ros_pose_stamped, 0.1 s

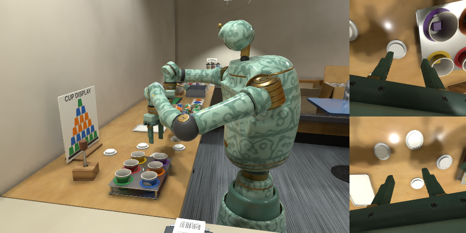R 413 -145 185, 1 1 -100, 4 100 1, 56. L 484 34 113, 0 0 -100, 62 79 0, 57. Base. Camera 459 1087 518, -5 -96 -28, -100 6 -1
right_pose: {position: {x: 0.4134, y: -0.1451, z: 0.1850}, orientation: {x: 0.021, y: 1.000, z: 0.005, w: 0.006}}
right_gripper: {position: 0.0564}
left_pose: {position: {x: 0.4841, y: 0.0336, z: 0.1126}, orientation: {x: -0.327, y: -0.945, z: -0.001, w: 0.000}}
left_gripper: {position: 0.0570}
base: {forward: 0.0000, left: 0.0000, turn_left: 0.000}

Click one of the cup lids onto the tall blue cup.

right_pose: {position: {x: 0.4046, y: -0.1874, z: 0.1955}, orientation: {x: 0.003, y: 1.000, z: 0.003, w: 0.002}}
left_pose: {position: {x: 0.4848, y: 0.0002, z: 0.0951}, orientation: {x: -0.322, y: -0.947, z: 0.001, w: -0.002}}
base: {forward: 0.0000, left: 0.0002, turn_left: 0.000}
